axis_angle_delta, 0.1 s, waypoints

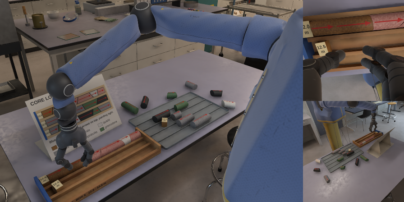R 743 125 110, 2 -3 -100, -49 -87 2, 35, tips 0 -29 176, 15 29 178, -15 28 178. Base. Camera 102 650 857, 42 -75 -51, -87 -49 0

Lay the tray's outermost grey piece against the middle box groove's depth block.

position: -5.4 -11.7 -0.1; rotation: 0.00 0.07 -1.00 14.6; gripper: 3.6; thumb: 0.0 0.0 0.0; index: 0.0 0.0 0.0; middle: 0.0 0.0 0.0
base: 0.0 0.0 0.0
